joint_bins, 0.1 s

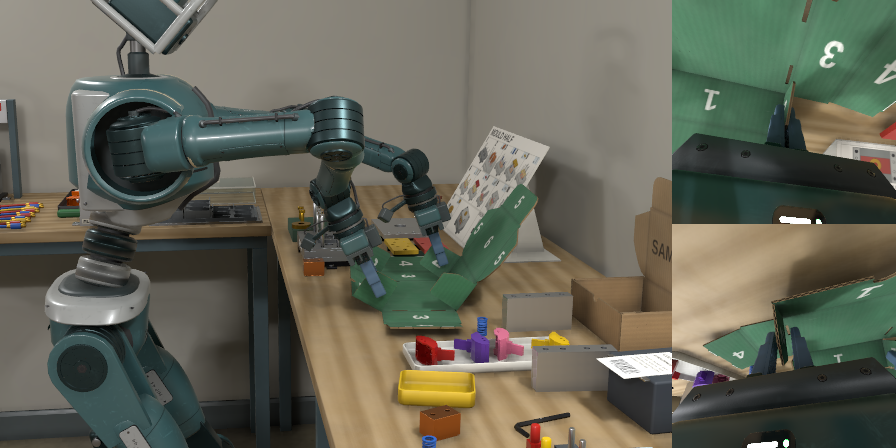R joints 98 16 -119 109 61 -68 108, 458 -43 899, 43 -5 -90, 10 99 0, 20. L joints 83 28 -97 72 74 -64 44, 621 152 900, 33 -3 -94, 10 99 0, 2. Torso joints 418. Base. Camera 207 -1697 1386, 10 97 -21, 99 -10 0

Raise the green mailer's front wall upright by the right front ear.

123 122 121 135 101 113 150 47 128 128 128 128 128 128 128 0 128 128 128 128
